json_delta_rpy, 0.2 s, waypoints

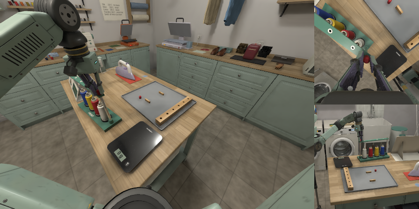R 685 42 1117, 10 -4 -99, -42 -91 0, 16. Base. Head -24 40. Camera 232 -34 1356, 70 -31 -64, -40 -91 0

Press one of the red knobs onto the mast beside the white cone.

{"arm": {"position": {"x": 1.4, "y": 0.5, "z": -3.0}, "rotation": {"roll": -0.1, "pitch": 0.5, "yaw": 0.0}, "grip": 0.00}, "base": {"forward": 0.1, "left": 0.0, "turn_left": 0.0}, "head": {"pan": 0.1, "tilt": 0.0}}
